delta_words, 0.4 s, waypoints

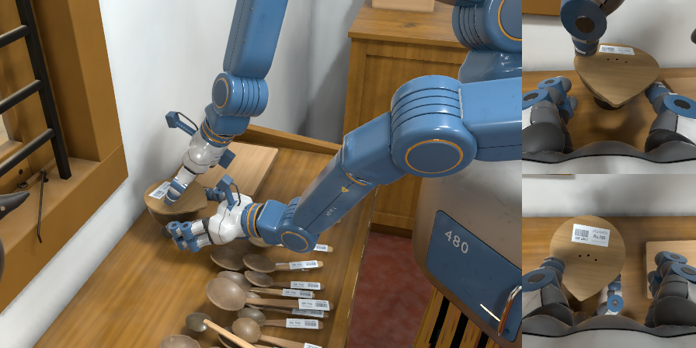R -134 551 842, -45 86 25, 39 -6 92, 109, tips 0 -67 116, 15 65 118, -15 65 118. L -124 609 793, -87 23 44, 42 -13 90, 89, tips 0 57 117, 15 -55 118, -15 -54 118. Camera 1448, 0 55 84, 100 1 0

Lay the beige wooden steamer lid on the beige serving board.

R left 20 up 2 near 16 tipaway 1 tipleft 1 open 6t500490497i500511497m500511497 L left 13 down 1 away 13 tipaway 2 cw 7 tipleft 3 open 15t500508499i500493499m500492499
